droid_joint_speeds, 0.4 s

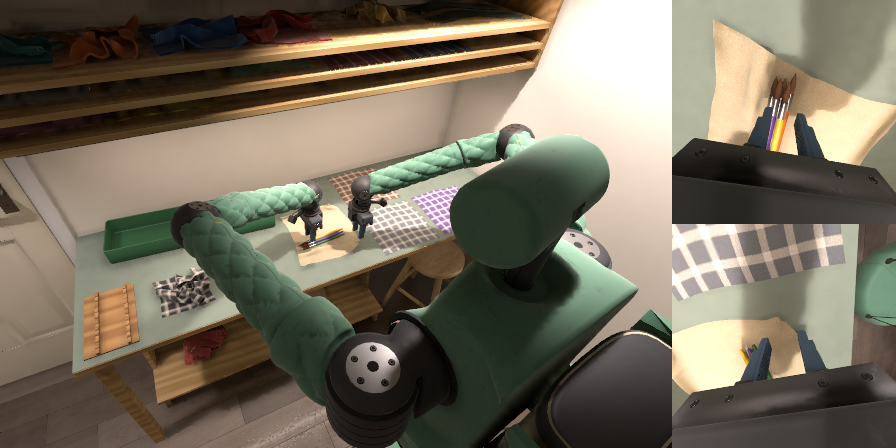R joints 90 46 -114 107 83 -67 -22, 727 -220 67, -1 0 -100, -100 9 1, 38. L joints 87 16 -112 83 89 -67 -23, 819 -58 44, 0 0 -100, 100 -2 0, 31. Torso joints 707. Base. Camera -78 426 1045, 61 -41 -68, -52 -85 4

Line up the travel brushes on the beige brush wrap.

[0.00, 0.00, 0.00, 0.00, 0.00, 0.00, 0.00, 0.66, -0.01, -0.15, 0.00, -0.08, 0.00, 0.00, 0.06, 0.53, 0.002, 0.000, 0.000, 0.000]
